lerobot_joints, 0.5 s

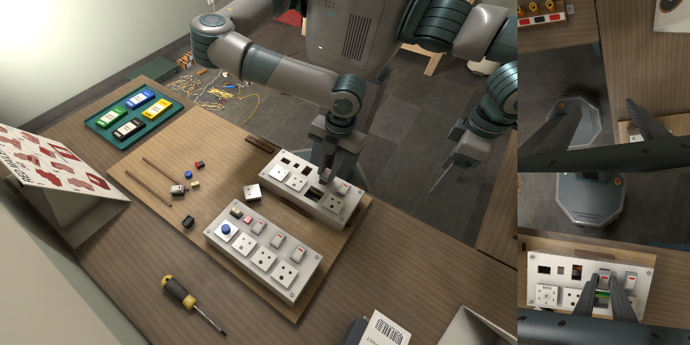R joints 93 -5 -96 98 -88 83 -77, 456 166 98, 0 0 -100, 1 100 0, 24. L joints 129 85 -120 139 98 -93 -37, 363 417 167, 0 0 -100, 100 0 0, 90. Torso joints 710. Base. Camera 950 320 727, -48 -39 -79, -60 80 -3
{"right_j1.pos": 93.4, "right_j2.pos": -4.8, "right_j3.pos": -96.0, "right_j4.pos": 98.2, "right_j5.pos": -87.9, "right_j6.pos": 83.1, "right_j7.pos": -76.8, "right_grip.pos": 19, "left_j1.pos": 128.9, "left_j2.pos": 84.8, "left_j3.pos": -120.2, "left_j4.pos": 138.7, "left_j5.pos": 98.4, "left_j6.pos": -93.2, "left_j7.pos": -36.7, "left_grip.pos": 70, "t1.pos": 709.8, "forward.pos": 0.0, "left.pos": 0.0, "turn_left.pos": 0.0}

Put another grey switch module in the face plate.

{"right_j1.pos": 92.9, "right_j2.pos": -4.8, "right_j3.pos": -96.4, "right_j4.pos": 98.0, "right_j5.pos": -88.2, "right_j6.pos": 82.8, "right_j7.pos": -77.4, "right_grip.pos": 0, "left_j1.pos": 128.9, "left_j2.pos": 84.8, "left_j3.pos": -120.2, "left_j4.pos": 138.7, "left_j5.pos": 98.4, "left_j6.pos": -93.2, "left_j7.pos": -36.7, "left_grip.pos": 70, "t1.pos": 709.8, "forward.pos": 0.1, "left.pos": -0.1, "turn_left.pos": 0.0}
